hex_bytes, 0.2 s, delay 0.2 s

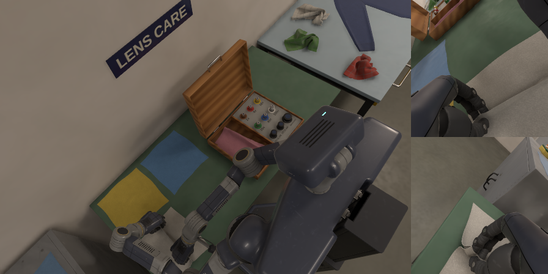R -208 1209 97, -1 100 0, -66 -1 -75, 0, tips 16 39 123, 23 53 124, 6 54 124, -10 41 57, -21 41 52. L -337 1210 217, 0 100 0, -66 0 -75, 0, tips 16 -41 122, 23 -56 124, 6 -55 124, -10 -40 59, -21 -40 54. Base. Camera 1224, -9 87 48, 99 11 0

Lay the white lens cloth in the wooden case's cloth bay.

800800800800800800FD08008008008008008008008008007FD7EE8268087F08267FA7F87FE800800800DFE80484880C80D7A98038007A880A80281B86680781A85A800800800
